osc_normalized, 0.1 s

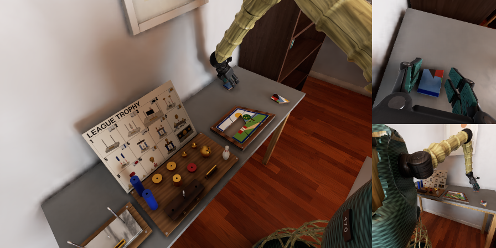R 660 -767 28, -23 -47 -85, -90 44 -1, 65. Camera 421 223 755, 35 -58 -74, -90 -44 -8

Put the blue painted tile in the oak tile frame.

[0.001, -0.002, -0.009, 0.000, 0.000, 0.000, -0.15]
